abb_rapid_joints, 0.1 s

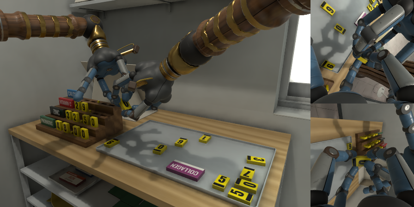R joints 79 41 -120 92 91 -39 -28, 555 -89 187, 21 78 -60, 79 22 56, 46, tips 0 -34 178, 32 -2 178, -2 31 178, -31 2 178. L joints 8 20 -34 74 49 -95 98, 561 -67 198, -32 -52 -79, -20 -78 60, 10, tips 0 16 179, 146 0 157, 0 -14 180, -146 0 157. Torso joints 691. Base. Camera -33 -386 377, 91 32 -28, 32 -95 -2
T_ROB_R: MoveAbsJ [79.1,41.3,-120.4,91.6,90.6,-39.0,-27.6], vmax, fine, tool0;
T_ROB_R: g_MoveTo 45.5;
T_ROB_R: Set_thumb [0.0,-33.7,178.1];
T_ROB_R: Set_index [31.8,-1.9,177.8];
T_ROB_R: Set_middle [-1.9,31.5,178.0];
T_ROB_R: Set_ring [-31.2,1.9,178.2];
T_ROB_L: MoveAbsJ [8.4,20.1,-34.3,73.7,48.8,-94.7,98.0], vmax, fine, tool0;
T_ROB_L: g_MoveTo 9.7;
T_ROB_L: Set_thumb [0.0,15.6,179.1];
T_ROB_L: Set_index [145.5,0.0,157.4];
T_ROB_L: Set_middle [-0.1,-13.7,180.1];
T_ROB_L: Set_ring [-146.1,0.0,157.4];
Set_torso [690.6];
Set_base [0.0,0.0,0.0];

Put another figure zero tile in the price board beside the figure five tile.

T_ROB_R: MoveAbsJ [79.3,41.4,-120.5,91.7,90.6,-39.0,-27.7], vmax, fine, tool0;
T_ROB_R: g_MoveTo 49.2;
T_ROB_R: Set_thumb [0.0,-35.6,178.0];
T_ROB_R: Set_index [33.8,-0.8,177.8];
T_ROB_R: Set_middle [-1.3,34.0,178.0];
T_ROB_R: Set_ring [-33.1,0.8,178.2];
T_ROB_L: g_MoveTo 0.0;
T_ROB_L: Set_thumb [0.0,9.1,176.8];
T_ROB_L: Set_index [144.0,0.0,159.4];
T_ROB_L: Set_middle [-0.1,-8.1,176.1];
T_ROB_L: Set_ring [-143.1,0.0,159.9];
